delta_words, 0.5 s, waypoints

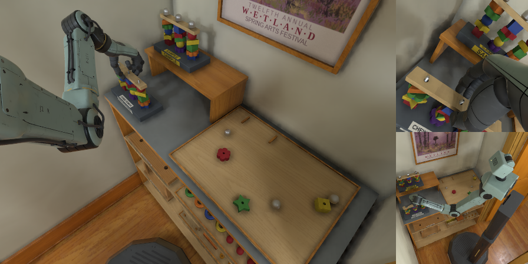R -285 521 757, -2 100 0, 75 1 66, 38, tips 19 28 149, 31 85 150, 8 84 150, -13 50 75. Base. Camera 678, 0 76 64, 100 0 0

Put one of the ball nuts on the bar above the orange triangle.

R right 15 up 30 near 10 close 1t500500500i500500500m500500500r500499505 B500500500
